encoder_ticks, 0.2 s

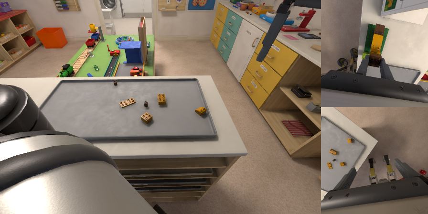R joints 125 10 -95 80 -56 97 -109, 403 8 317, 0 0 -100, 0 -100 0, 110. L joints 86 145 -82 81 -88 96 -114, -71 677 152, 0 0 -100, 77 64 0, 30. Torso joints 355. Base. Head 40 46. Camera 102 52 430, 53 45 -72, 64 -76 0
3469,2162,970,2958,1407,3157,805,110,3026,3693,1118,2966,1050,3143,753,30,355,0,0,2048,2505,2570

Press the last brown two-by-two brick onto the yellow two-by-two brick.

3469,2162,970,2958,1407,3157,805,110,3030,3694,1111,2968,1048,3137,752,0,355,0,0,2048,2503,2570
